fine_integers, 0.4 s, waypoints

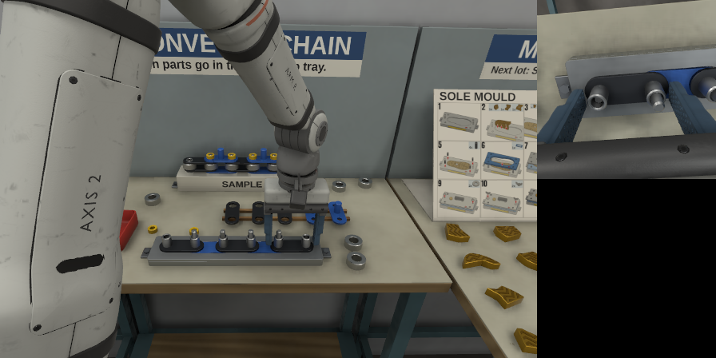R 426 -237 40, 0 0 -100, -3 100 0, 81. Camera -73 -183 457, 87 -1 -50, 0 -100 2
42619,-23725,4037,427,-31400,-41,8074

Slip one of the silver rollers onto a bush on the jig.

41837,-27327,9161,547,-31423,-14,5426
